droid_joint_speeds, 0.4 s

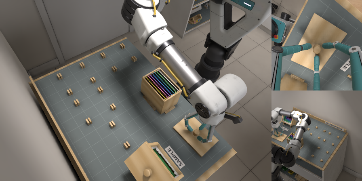R joints 102 -1 -104 84 -80 77 -92, 429 185 891, 0 0 -100, 100 -9 0, 33, tips 0 -22 199, 20 11 199, -20 11 199. Torso joints 324. Base. Camera 839 218 1656, -40 -36 -84, -71 70 4

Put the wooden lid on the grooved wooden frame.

[-0.01, 0.00, 0.00, 0.00, -0.01, 0.00, 0.00, 0.89, 0.000, 0.016, 0.000, -0.014, -0.007, 0.000, 0.012, -0.005, 0.000, 0.000, 0.000, 0.000, 0.000]
